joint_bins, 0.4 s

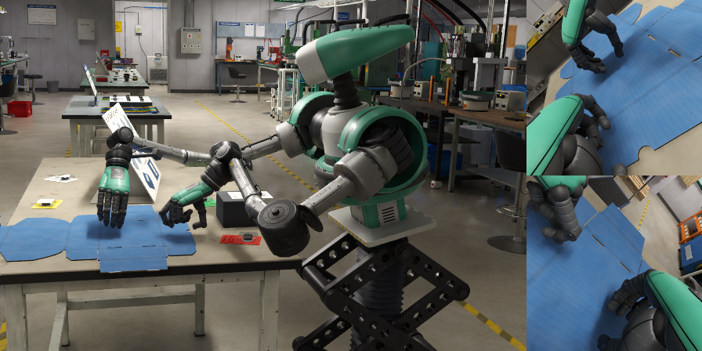R joints 74 20 -35 61 74 -88 -68, 656 -117 32, 13 -1 -99, 2 100 0, 31, tips 15 24 124, 21 70 125, 4 70 125, -12 71 122, -28 73 109. L joints 70 14 -71 110 18 -101 73, 494 -66 14, 8 0 -100, -100 2 -8, 29, tips 16 -16 107, 16 -77 107, 6 -44 74, -10 -40 66, -22 -39 60. Torso joints 155. Base. Camera 705 1524 494, -25 -95 -20, -97 25 3

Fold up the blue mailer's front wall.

124 128 128 127 127 132 125 83 128 128 128 128 128 128 128 128 128 128 128 128 128 128 128 128 128 128 128 128 128 128 76 128 128 128 128 128 128 128 128 128 128 128 128 128 128 128 128 128 128 128
